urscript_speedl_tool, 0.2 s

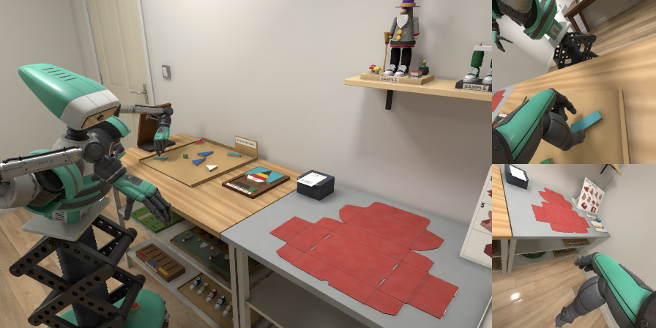R -286 499 826, 0 100 0, 100 0 -8, 96, tips 15 -12 123, 21 106 124, 4 106 125, -13 107 122, -28 104 102. L -485 671 1778, 0 100 0, 17 0 98, 21, tips 15 -22 124, 15 -72 126, 6 -44 74, -10 -40 66, -21 -39 60. Base. Camera 725, -1 39 92, 100 3 0

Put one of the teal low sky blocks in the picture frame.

speedl(in_tool([0.000, 0.000, 0.000, 0.00, 0.00, 0.00]), a=5) # right
rq_move(0) # right
set_thumb([0.000, 0.000, 0.000]) # right
set_index([0.000, 0.000, 0.000]) # right
set_middle([0.000, 0.000, 0.000]) # right
set_ring([0.000, 0.000, 0.000]) # right
set_little([0.000, 0.000, 0.000]) # right
speedl(in_tool([0.013, 0.004, 0.001, 0.00, -0.02, 0.05]), a=5) # left
rq_move(199) # left
set_thumb([0.000, 0.000, 0.000]) # left
set_index([0.000, 0.000, 0.000]) # left
set_middle([0.000, 0.000, 0.000]) # left
set_ring([0.000, 0.000, 0.000]) # left
set_little([0.000, 0.000, 0.000]) # left
set_base([0.000, 0.000, 0.00])
